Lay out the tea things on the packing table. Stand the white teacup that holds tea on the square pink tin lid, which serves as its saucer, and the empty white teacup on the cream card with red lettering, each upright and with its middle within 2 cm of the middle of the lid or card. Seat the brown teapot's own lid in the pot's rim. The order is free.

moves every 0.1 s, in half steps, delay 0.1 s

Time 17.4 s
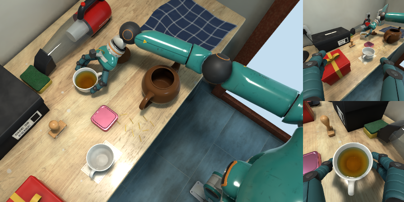C567 R461719360435565462449500586081t500449646i512548647m488546646e566679351 L468678237471539587596512526126t500575645i512426647m488426647e516718161

Rt500499500i500500499m500495500
Rt500499500m500499500
Rt500505500i500497500m500497500
Rt500510500i500493501m500494500
Rt500513500i500490501m500491500
R500498500i500491500m500490500
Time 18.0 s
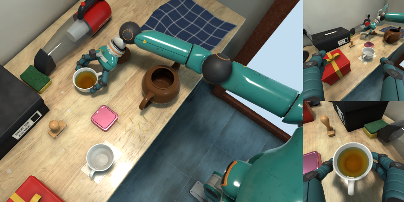C567 R461719360435565462449500586079t500450645i512548646m488544647e566679351 L468678237471539587596512526126t500575645i512426647m488426647e516718161

R500488500t500512499i500490499m500489499
R500476500500498500500
R503462494501496502500m500490499
R509456483499494503500t500512500i500490500
R516464476500494500500
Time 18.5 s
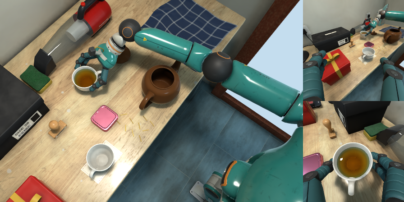C567 R461714360435565461448499585077t500451645i512547646m488543647e567678352 L468678237471539587596512526126t500575645i512426647m488426647e516718161

R517472469
R516486472500498500500
R511492480498498501500
R507496491
hold
